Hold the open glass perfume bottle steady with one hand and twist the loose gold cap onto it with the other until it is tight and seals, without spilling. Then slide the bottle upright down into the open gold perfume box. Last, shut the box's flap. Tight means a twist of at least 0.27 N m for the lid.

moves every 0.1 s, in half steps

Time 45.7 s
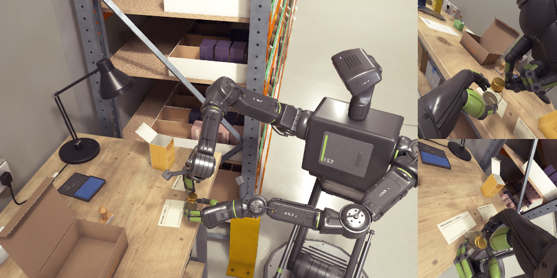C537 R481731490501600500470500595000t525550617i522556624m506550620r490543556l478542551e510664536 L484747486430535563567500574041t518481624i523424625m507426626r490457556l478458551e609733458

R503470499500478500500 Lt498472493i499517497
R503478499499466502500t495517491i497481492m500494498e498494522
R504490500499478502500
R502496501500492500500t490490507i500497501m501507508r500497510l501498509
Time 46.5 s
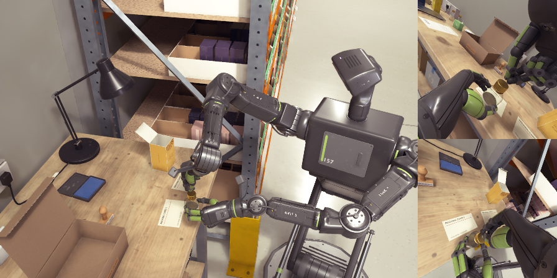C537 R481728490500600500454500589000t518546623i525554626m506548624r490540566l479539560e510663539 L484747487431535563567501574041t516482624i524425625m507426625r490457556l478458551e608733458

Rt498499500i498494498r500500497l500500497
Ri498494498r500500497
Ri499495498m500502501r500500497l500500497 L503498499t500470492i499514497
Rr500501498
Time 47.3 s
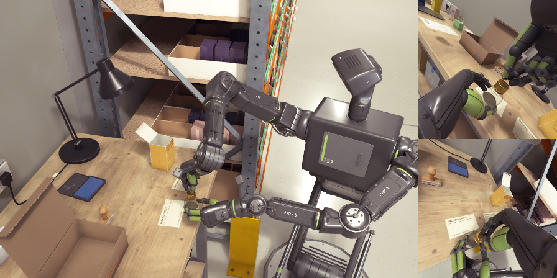C537 R481728490500600500444500583009t516535624i525559627m506559626r490541563l478539557e510662541 L484747487431535563567500574041t515482624i524425625m507427625r490457556l478458551e608732458

R502498501500470500500i500518500m500519500r500499503
R503498499500470500500i499510499r500500502 L502506501
R503498499500472500500r500500502l501500501 L502508501
R503498499500472500500t500499500i499500499 L502508501
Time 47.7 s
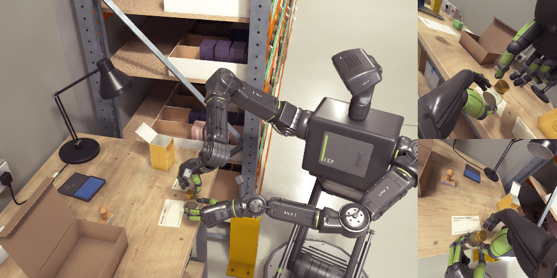C537 R481728490500600500427500569038t515520624i524573626m506573625r490540566l479539559e509661545 L484747487431535563567501574041t516482624i524425626m507426625r490457556l478458551e608733458

R502498501500472500500 L502510501
R502500501499470502500m500499500
R502500501499470502500
R502500501500472500500
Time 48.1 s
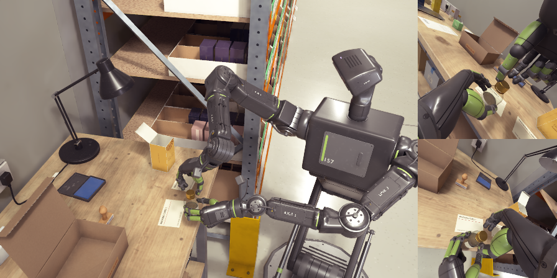C537 R481728490500600500414500551037t515520624i524573625m506573625r490540566l479539559e508662551 L484747487430534563567501574041t516482624i524425626m507426625r490457556l478458551e608733459

R503498499500474500500
R503498499500484500500
R502498501
hold
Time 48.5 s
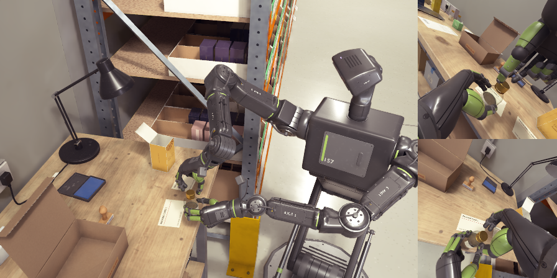C537 R481729490500600500409500542037t515520624i524573625m506573625r490540566l479539559e508662554 L484747487430534563567501574041t516482624i524425626m507426625r490457556l478458551e608733459

hold
hold
hold
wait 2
R500506504
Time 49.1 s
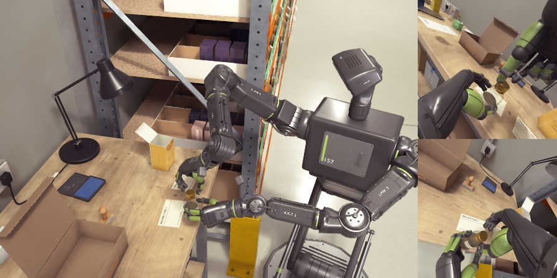C537 R481728490500600500410500543037t515520624i524573625m506573625r490540566l479539559e508662554 L484747487430534563567501574041t516482624i524425626m507426625r490457556l478458551e608733459

R499514509
R500520507
R501520503
R502518501
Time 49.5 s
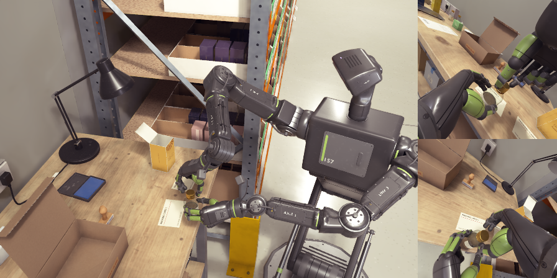C537 R481733491500600500410500543037t515520624i524573625m506573625r490540566l479539559e507664554 L484747487430535563567501574041t516482624i524425626m507426625r490457556l478458551e608733459

R502516501
hold
hold
hold
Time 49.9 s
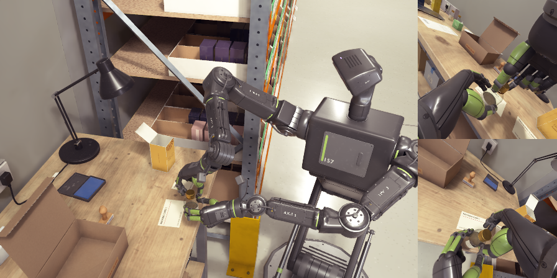C537 R481735491500600500409500543037t515520624i524573625m506573625r490540566l479539559e506664554 L484747487430534563567501574041t516482624i524425626m507426625r490457556l478458551e608733459

Rt500505500i500495500m500495500
R502498501498502499500
Rt500505500i500495500m500495500
R503498499500498500500t500504500i500495500m500495500
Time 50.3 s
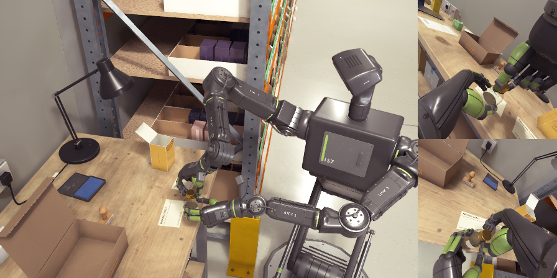C537 R481735491500600499410500543028t515525624i524568625m506568625r490540566l479539559e506665554 L484747487430534563567501574041t516482624i524425626m507426625r490457556l478458551e608733459

Rt500504500i500495500m500495500
Rt500504500i500497500m500495500
Rt500505499i499497499m500498499
Rt501516496i499493498m500494497r500500498l500500498
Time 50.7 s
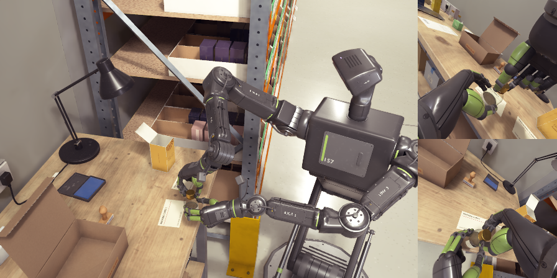C537 R481735491500600500409500542024t515526625i524566626m506565626r490540566l479539559e506665554 L484747487430534563567501574041t516482624i524425626m507426625r490457556l478458551e608733459

Rt502525491i498488496m500489494r500500497 Lt500463488i498519495
R502498501t502526491i498487496m500488495l500500497
Rt502526490i498485495m500486494r500500497
R500496500500502500500m500487495r500500497l501501498
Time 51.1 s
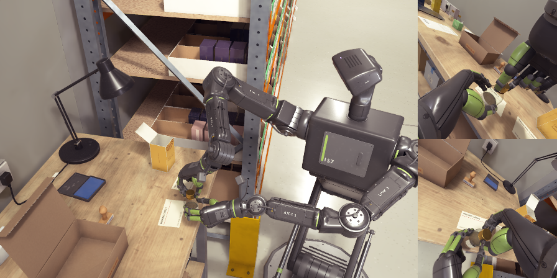C537 R481735491500600500409500542021t515529624i524565625m506565625r490540563l479539556e506665554 L484747487430534563567501574041t516482624i525425625m507426625r490457556l478458551e608733459

Rt503522493i498487496m500488496l501501498 L502508501
R502498501500504500500t502518495i498490497m499491497r500500497l501501498
R502498501499506502500l500500498
R503498499500520500500t503519494r500501497l500500498
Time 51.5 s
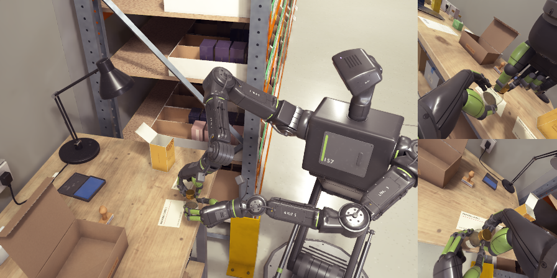C537 R481735491500600499411500545022t515528624i524565625m506564625r490540560l479540554e506664553 L484747487430535563567501574041t516482624i525425625m507426625r490457556l478458551e608733459

R503498499500536500500l500500498
R503498499500548500500e502504462
R502498501500548500500r499501498l500501498
R502498501500530500500t505522493i498489497m500489496
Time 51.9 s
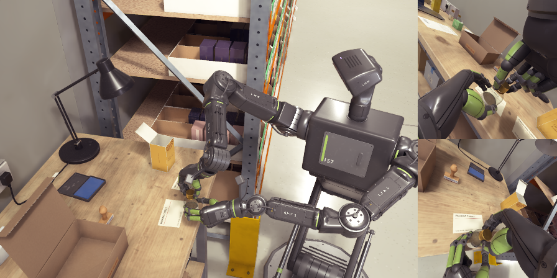C537 R481735491500600499429500570021t512528624i524564625m505565625r490541557l479541552e507665546 L484747488431534563568501574041t516482624i525425625m507426625r490457556l478458551e608733459

Rt507524492i498488496m500487495r499501499
Rt509526491i498487496m500486494r500502499
hold
R503498502500502500500t510528490i497486496m500485494
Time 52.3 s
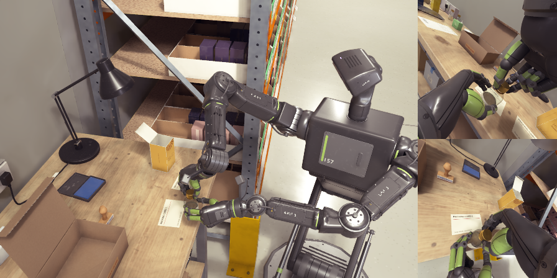C537 R481735491500600499431500573020t512529624i525563625m506565625r490542556l478541551e507664545 L484747488431535563568501574041t516482624i525425625m507426625r490457556l478458551e608733459

Rt510530489i497486495m499484493
R503498499501504498500t510530488
Rt510530488i497485495
R502498501500506500500
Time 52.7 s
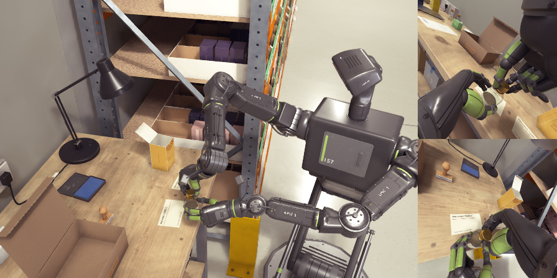C537 R481735491500600500433500574020t512529624i525563625m505565625r490543556l478541551e507665545 L484747488431534563568501573041t516482624i525425625m507426625r490457556l478458551e608733459

R502498501500516500500
R502498501500524500500
R503498499500518500500t512530488
hold
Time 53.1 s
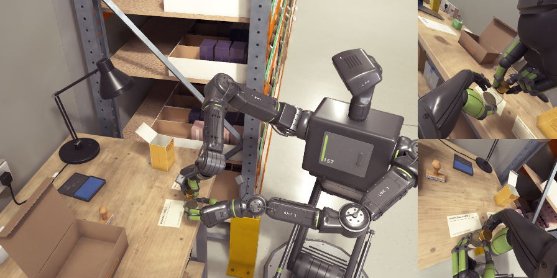C537 R481735491500600500442500581020t511529624i525563625m505565625r490543556l478541551e508665542 L484747488431534564568501573041t516482624i525425625m507426625r490457556l478458551e608733459

hold
R502498501500508500500
R502498501500512500500t514530488
hold
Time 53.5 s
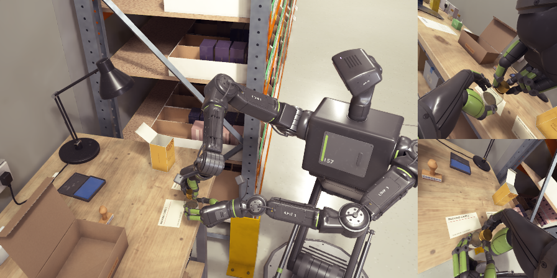C537 R481735491500600500445500584020t512529624i525563625m505565625r490543556l478541551e508665541 L484747488431534564568501573041t516482624i525425625m507426625r490457556l478458551e608733458

hold
R504498500500498500500t511523492i497489496m500487495 L502506497t500472492i497515497m499512497
R503498499500494500500t504508498i499496499m500495498 L502502497t500490498i499505499m500504499
R502498501500492500500t499499500i500501500m500501500 L502500497t500501500i500499500m500499500
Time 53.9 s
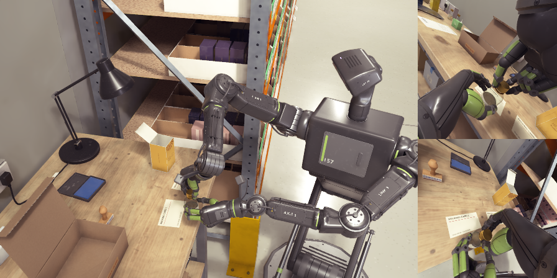C537 R481735491500600500443500582021t513528624i525563625m505566625r490543556l478541551e508665542 L484747488431535564568501573042t516482624i524425626m507426625r490457556l478458551e608732458

R502498501500490500500t499497500i500503500m500503500 L502498497t500503500i501497500m500497500e498492499
R503498502500488500500t500496500i500505500m500505500 L503496499t500504500i501495500m500495500e497488498
R503496502500486500500t502489500i500512500m500512500r500498504l500500503 Lt499515500i500484500m500484500r500502503l500502504e498490499
R503490502499488502500t502491500i499512500m501508500r500499504l500499503 Li499487500m499486500r500501503l500501503
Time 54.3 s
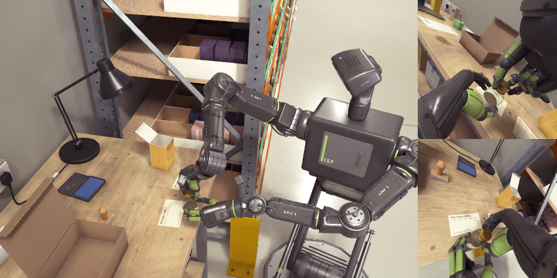C537 R481735491500600500436500577032t512523624i525569625m505571626r490542556l478541551e508664544 L484747487431535563567500574054t516488624i525419626m508419625r490457556l478459551e608731457

R504482500499492502500t502494500i499507500m501504500r500498507l501498506 L507494500t499510500m499490500r500502506l501502506
R503478499500492500500t501499500l500499504 L520490491t500502500
R503476499500492500500t501501500i499499500r500500504l500500503 L535484477t500499500l500500503
R503476499500492500500r500500502l500500502 L551476461r500500502l500500502
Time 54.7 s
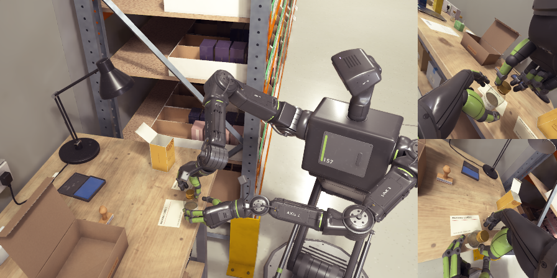C537 R481731491500600500431500572043t514518624i524576625m506576625r490541563l478540557e508663546 L488746485431535563567500574073t515498625i524410626m507410625r490459562l478461557e611731454

R503476499500492500500r500500502 L563468449t500499500r500500502e551484438
R503478499500492500500 L562468444r500500502l501500502e550474439
R502484501499494502500r500500502l500500501 L551472449500500500500r500500502e546472451
R501490503 L538476460l501500501
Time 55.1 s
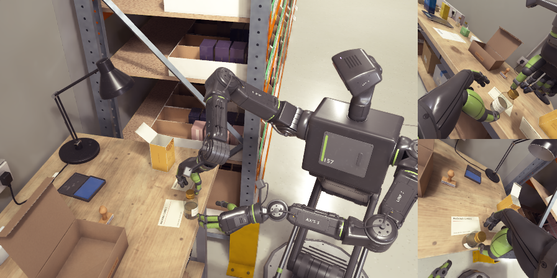C537 R481727491500600500427500569042t514518624i524576625m506576625r490541565l478540558e509661547 L500740473430535562567501574073t515497625i524410626m507409625r490459565l478460559e622727441

L526480469
Rl501499501 L515490483r500501501
hold
hold
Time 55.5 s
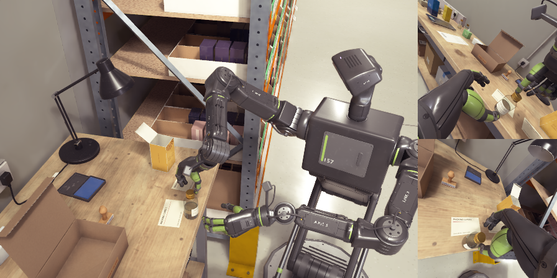C537 R480727491500600499427500568042t514518624i524576625m506576625r490541566l479539560e509661548 L503737469430535563567501574073t515497625i524410626m507409625r490460566l479461559e626725438

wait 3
R504496500
hold
R504498500
R504498500
hold
hold
Rt500497501i499504501m500496498
Rt500487502i497514502m499482487
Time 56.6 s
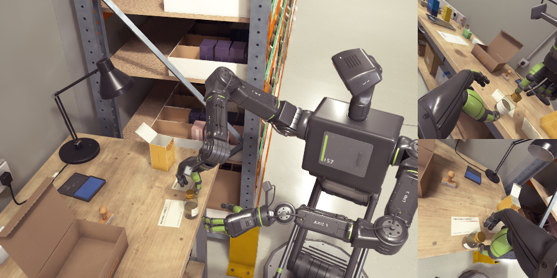C537 R481727491500600499427500568042t514518624i524576626m506575625r490541566l479539560e509661548 L503737469430535563567501574073t515497625i524410626m507409625r490460566l479461559e626725438

Rt500477501i495524500m499470468
Rt501474498i495525497m500474458
Rt501481497i494516496m501486464
Rm501496482
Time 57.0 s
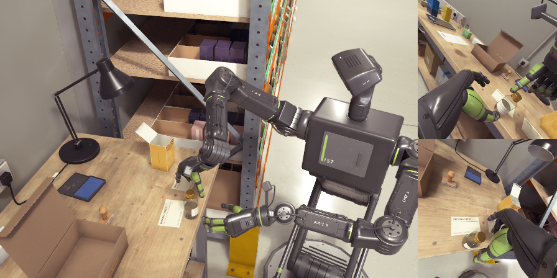C537 R481727491500600499427500568067t515492624i518603624m506544583r490541566l479539560e509661548 L503737469430535563567501574073t515497625i524410626m507409625r490460566l479461559e626725438

Rm500498493
Ri499501500m500500496
hold
hold
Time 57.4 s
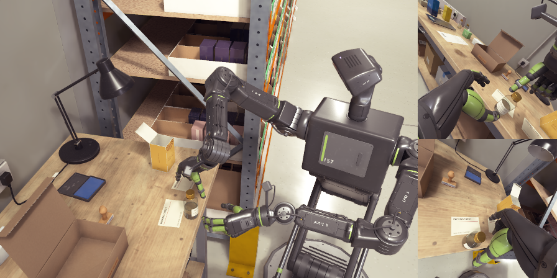C537 R481727491500600499427500568072t515488623i515606623m506543575r490541566l479539560e509661548 L503737469430535563567501574073t515497625i524410626m507409625r490460566l479461559e626725438

hold
R503500502t500508501i500492502
R503502502t500511502i500488502
R503502502t500515501i500487501
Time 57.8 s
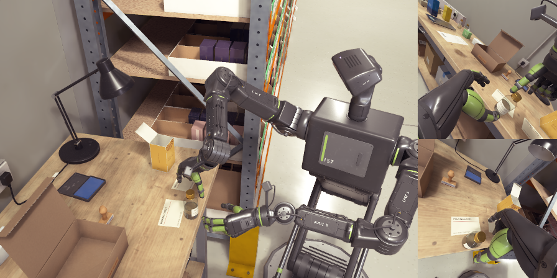C537 R481728491500600499427500568058t515496625i515596626m506543574r490541566l479539560e509661548 L503737469430535563567501574073t515497625i524410626m507409625r490460566l479461559e626725438

R503502502t500512500i500488500
R503504502t500510500i500489500
R503504502t500511500i500488500
R503504502t500513500i500488500
